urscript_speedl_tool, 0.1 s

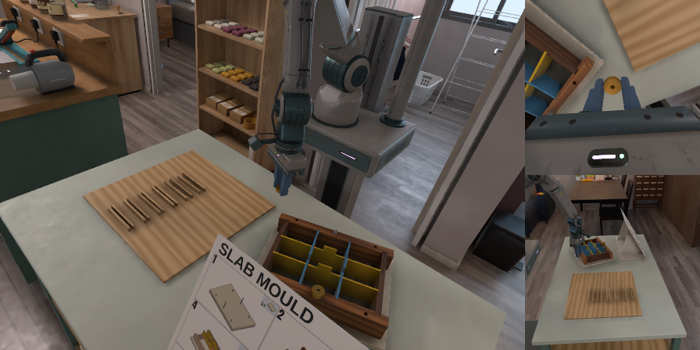R 97 527 676, -1 100 0, -42 0 91, 26. Base. Camera 1454, 5 59 81, 100 -9 0

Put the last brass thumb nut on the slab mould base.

speedl(in_tool([-0.083, -0.257, -0.001, 0.02, -0.02, -1.56]), a=5)
rq_move(218)
set_base([0.000, 0.000, 0.00])
